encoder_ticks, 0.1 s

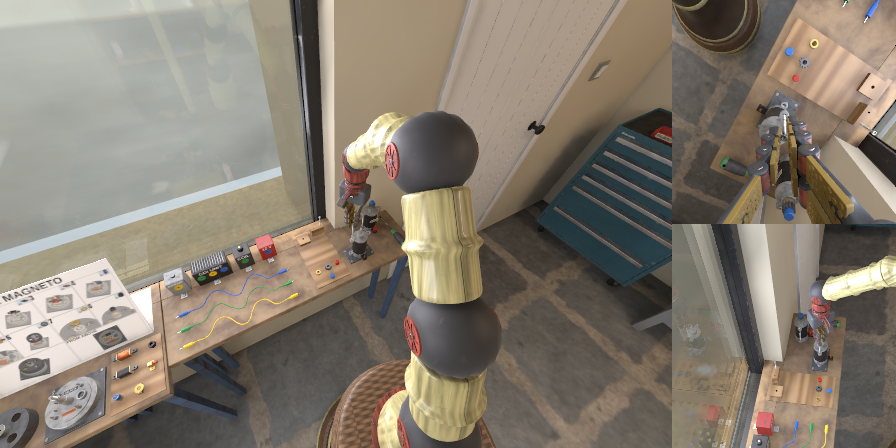R joints 3 26 11 94 0 49 40, 642 -38 229, 0 -1 -100, 69 72 0, 8. Torso joints 284. Camera 54 172 952, 63 -16 -76, -24 -97 0
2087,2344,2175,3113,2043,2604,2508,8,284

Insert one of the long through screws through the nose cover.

2087,2359,2189,3114,2041,2574,2510,0,284
